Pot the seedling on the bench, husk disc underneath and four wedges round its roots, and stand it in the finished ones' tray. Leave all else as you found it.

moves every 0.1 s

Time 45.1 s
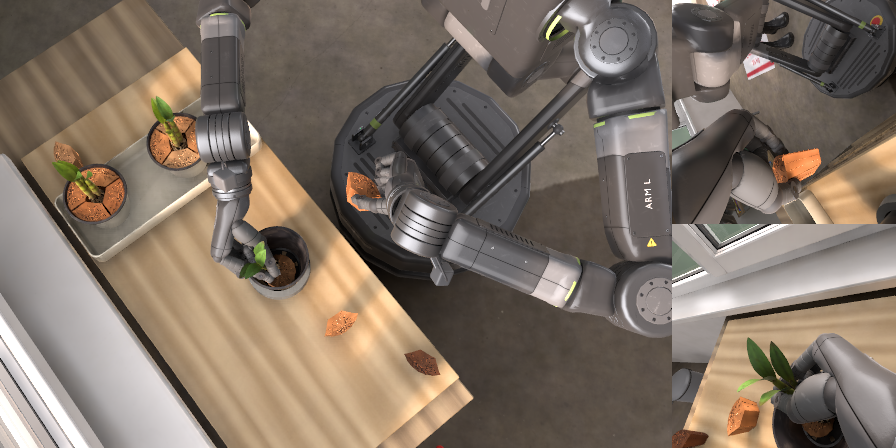C573 R472779313568551447427536442000t515539624i517549625m506544571r490540563l479539556e456756432 L510776345431569523439463430016t515475624i515434625m507455563r489457556l478458551e598738296

Rr500501498l500501498
Rt500506499i500495498 L499498500
L490498496503498501500
Ri501495499 L479498490506497501500
Rt501506498 L468496485505497500500
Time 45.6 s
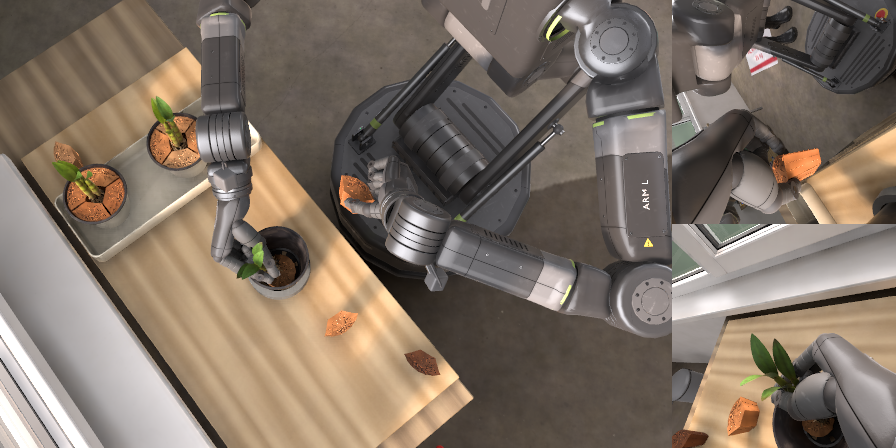C573 R472779313568551447427536442000t515540625i517551626m506544568r490541561l479540555e456756432 L506776343430567524441465427016t515475624i515434625m507455563r489457556l478458551e596739296

Ri501494498 L462493483e466501499
L461490484497501500500e462496499
Rt501507498 L464490485494502500500e463494500
Rt501508498 L471495485494502500500
L479502486
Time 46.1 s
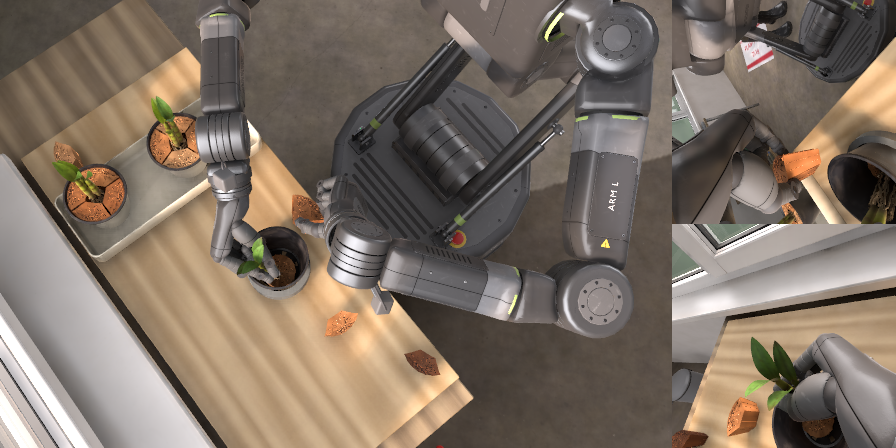C573 R471779313568551447427536442000t515539625i517550625m506544568r490541561l479540555e456756432 L487772334431569523440463429016t515475624i515434625m507455563r489457556l478458551e578738296

L486507488
Rt501509498 L490508490499500501500
L495505494
hold
Ri501495498
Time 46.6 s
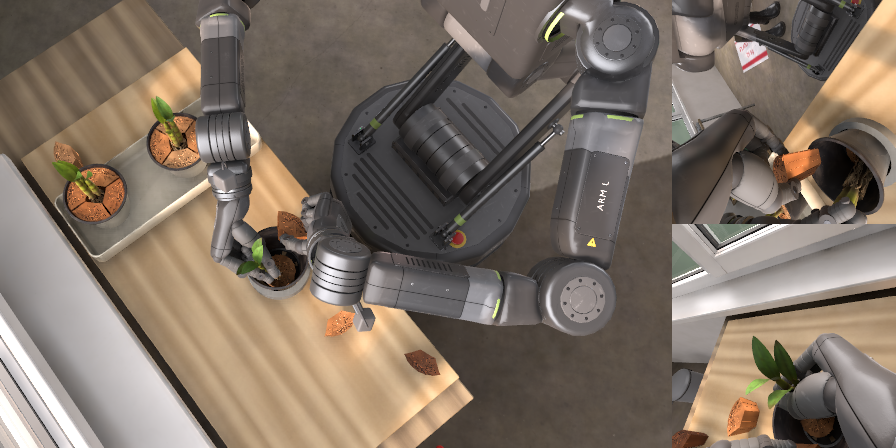C573 R471779313568551447427536442000t514539625i517550625m506544568r490541561l479540555e456756432 L482776329431569522440462429016t515475624i515434625m507455563r489457556l478458551e574740297

hold
Rt501509497i501494498
Rm500500499r500501499 L500502501500501500500
L501509499501502501500
Rt502510497 L501513498502503501500
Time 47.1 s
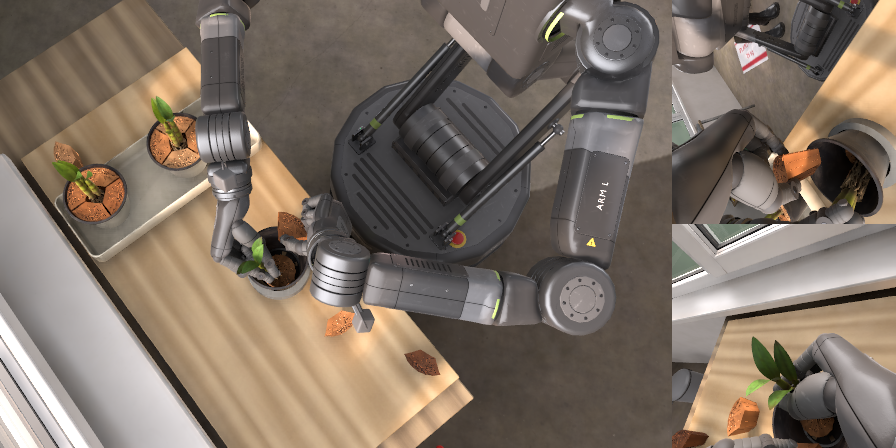C573 R471779313568551447427536442000t514539625i517550625m506544568r490542560l479540554e456756432 L482777329431568523439462430016t515475624i515434625m507455563r489457556l478458551e574740298

L500513498501502501500
Ri501495498 L498511498
L497510498
L498507499
Rm500500501
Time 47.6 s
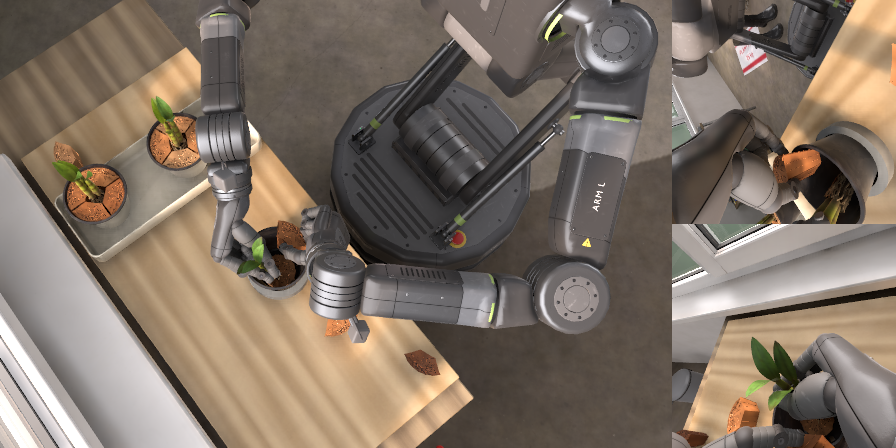C573 R471779313568551447427536442000t515539625i517549625m506544567r490542560l479540554e456756432 L482783327430567525438463431016t515475624i515434625m507455563r489457556l478458551e574743299

hold
hold
Lt501495499i501505499
Lt501500500i500501500
Lt500501500i500499500
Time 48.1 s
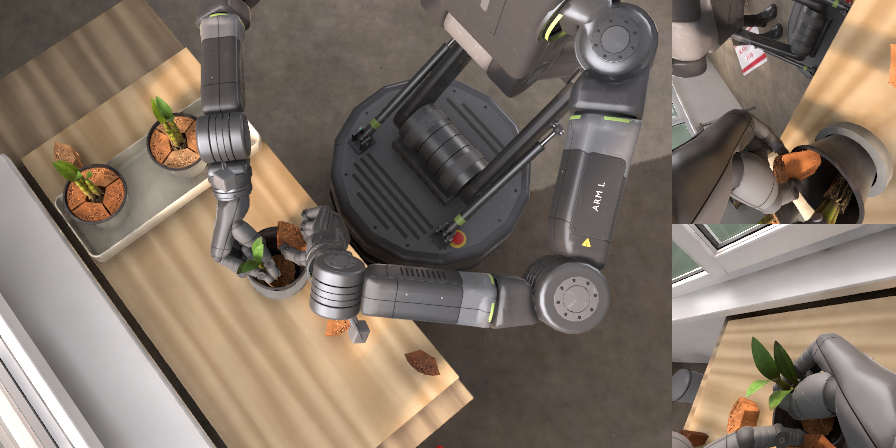C573 R472779313568551447427536442000t515539625i517549625m506544568r490542560l479540554e456756432 L482784327430567525438462431017t515476624i515434625m507455563r489457556l478458551e574743299

Rm500500499 Lt500502500i500498500
L501499502t499502500i500498500
Lt500503500i500497500
Lt500506500i500493500m500501504r500500503l500501503
Rm500500501 L500499501t500504500m500501506r500501503
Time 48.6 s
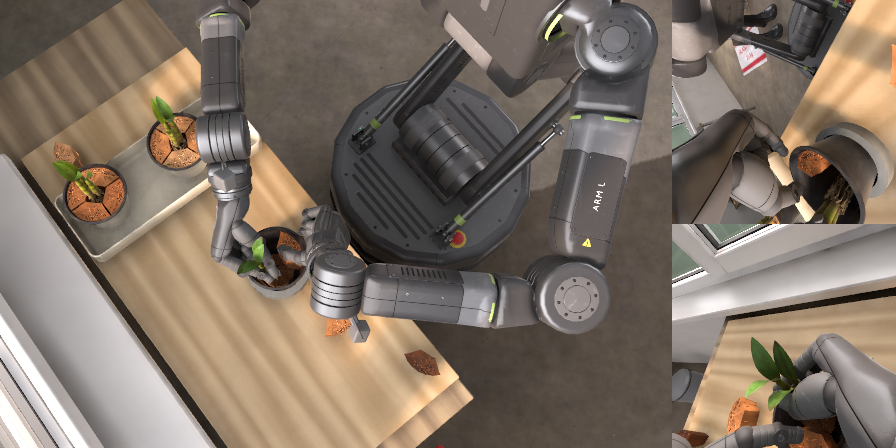C573 R472779313568551447427536442000t515539625i517549625m506544567r490542560l479540554e456756432 L482784328430567525438462431023t515480624i515429626m507455563r490458556l478458551e574743299

Lt500502500m500500506r500502507l501502506
Lm499500506r500501504l501501503
Lm499500505
L501499503m500501504r500500502l500500502
Rt502511497 L502499503m500500502
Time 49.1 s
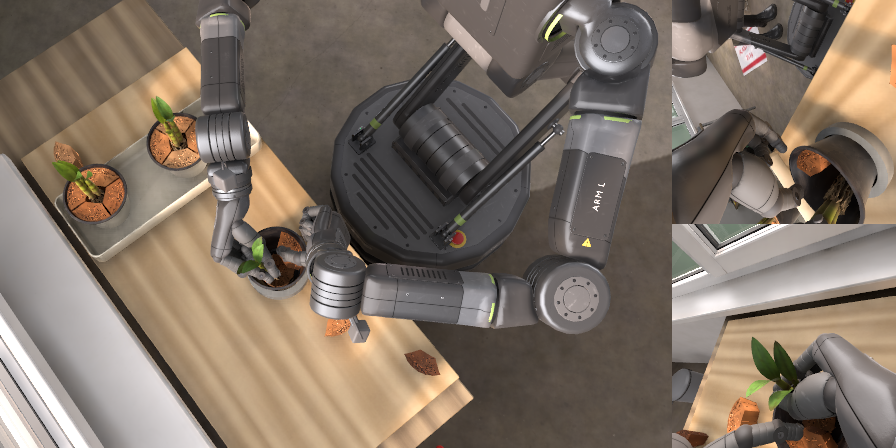C573 R471779313568551447427536442000t515539625i517549625m506544568r490542560l479540554e456756432 L482784328430567525438462431027t515482624i515424626m506457573r490459562l478460557e574743299

Lr500500502
Lm500500501r500500502l501500501
Rm500500499
Ll501500501
Lr500501501l500501501
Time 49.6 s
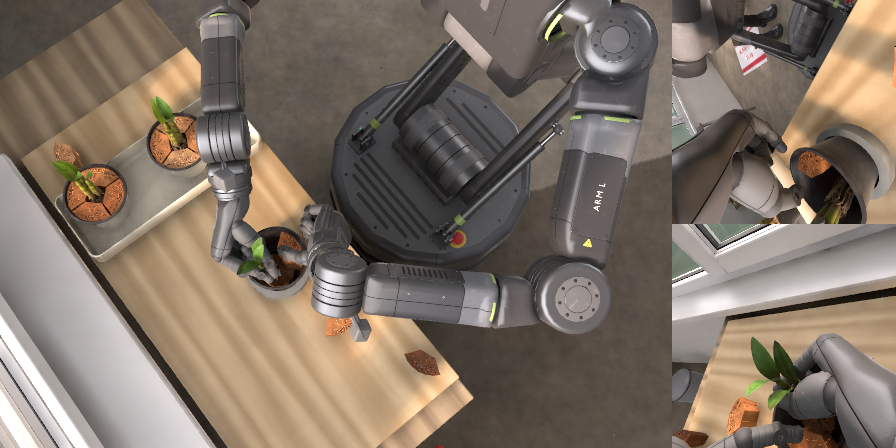C573 R471779313568551447427536442000t515539625i517549625m506544567r490542560l479540554e456756432 L482784328430567525438462431027t515482624i515424626m506457574r490460566l478461559e574743299

hold
Rt501510497m500500501
hold
hold
L509487506
Rt502511497 L517475511e514488494
